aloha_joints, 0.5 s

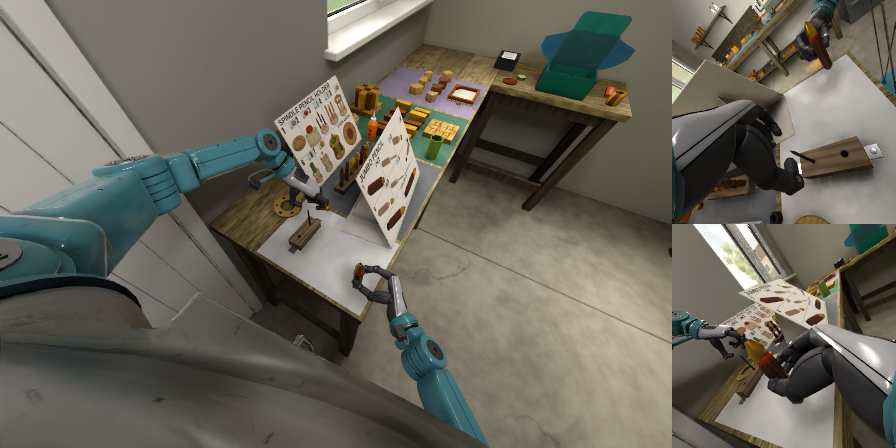R joints -1 4 -36 79 127 -14 -45, 370 88 88, 9 98 -19, 100 -9 1, 17, tips 16 29 124, 24 61 126, 6 61 125. L joints 55 46 -65 60 107 -62 -80, 503 309 108, 0 0 -100, -24 97 0, 26, tips 16 -19 107, 16 -76 108, 6 -44 74. Torso joints 420. Base. Head 25 53. Camera 102 31 668, 54 25 -80, 42 -91 0
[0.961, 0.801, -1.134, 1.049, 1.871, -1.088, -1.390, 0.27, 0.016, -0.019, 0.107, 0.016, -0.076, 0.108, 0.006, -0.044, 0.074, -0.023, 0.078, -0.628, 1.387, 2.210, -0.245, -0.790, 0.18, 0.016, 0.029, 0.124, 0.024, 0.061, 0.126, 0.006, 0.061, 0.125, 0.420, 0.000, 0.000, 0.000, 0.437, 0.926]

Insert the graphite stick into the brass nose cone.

[0.933, 0.732, -1.118, 0.912, 1.883, -1.092, -1.486, 0.17, 0.017, -0.024, 0.107, 0.017, -0.067, 0.108, 0.006, -0.044, 0.074, -0.023, 0.078, -0.628, 1.388, 2.209, -0.245, -0.790, 0.03, 0.017, 0.050, 0.117, 0.022, 0.049, 0.121, 0.005, 0.053, 0.121, 0.420, 0.000, 0.000, 0.000, 0.436, 0.925]
